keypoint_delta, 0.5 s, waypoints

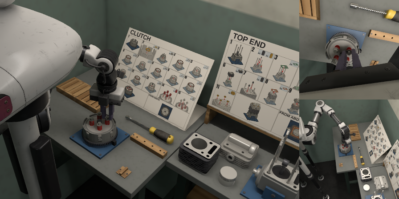R -106 737 888, 0 100 0, 97 0 -23, 16. Base. Camera 1643, 4 59 80, 100 -6 0

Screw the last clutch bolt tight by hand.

R500500500515500491485500507 B500500500
